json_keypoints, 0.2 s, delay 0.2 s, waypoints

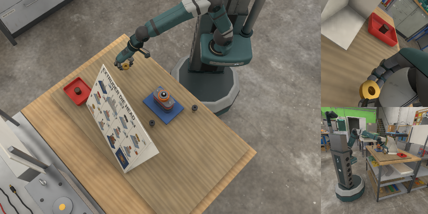R 295 -545 861, 0 0 -100, 37 -93 0, 31, tips 15 22 124, 22 68 125, 4 68 125. Base. Camera 1072 -354 2137, -39 0 -92, -3 100 1
{"arm": {"points": [295.2, -545.3, 980.8, 285.8, -521.6, 860.8, 304.7, -568.8, 860.8], "thumb": [15.1, 22.4, 124.3], "index": [21.8, 68.3, 125.3], "middle": [3.8, 68.1, 124.8]}, "base": [0.0, 0.0, 0.000]}

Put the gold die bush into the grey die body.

{"arm": {"points": [316.9, -490.6, 1006.4, 310.5, -473.4, 886.4, 323.8, -507.4, 886.4], "thumb": [17.1, 42.3, 119.3], "index": [20.9, 54.6, 121.4], "middle": [4.1, 62.2, 122.9]}, "base": [0.2, 0.0, 0.000]}
